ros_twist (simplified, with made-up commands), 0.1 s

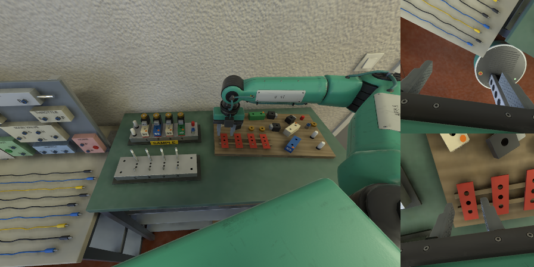R 500 -276 69, 0 -1 -100, -37 -93 1, 44. L 382 448 290, 0 0 -100, 0 -100 0, 110. Base. Head -20 49. Camera 127 -26 560, 62 -23 -75, -34 -94 0

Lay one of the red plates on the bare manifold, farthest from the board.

right_twist: {linear: {x: -0.001, y: -0.002, z: -0.086}, angular: {x: 0.00, y: 0.00, z: 0.00}}
right_gripper: {position: 0.044}
left_twist: {linear: {x: 0.000, y: 0.000, z: 0.000}, angular: {x: 0.00, y: 0.00, z: 0.00}}
left_gripper: {position: 0.110}
cmd_vel: {linear: {x: 0.000, y: 0.000}, angular: {z: 0.00}}
head: {pan: 0.00, tilt: 0.00}
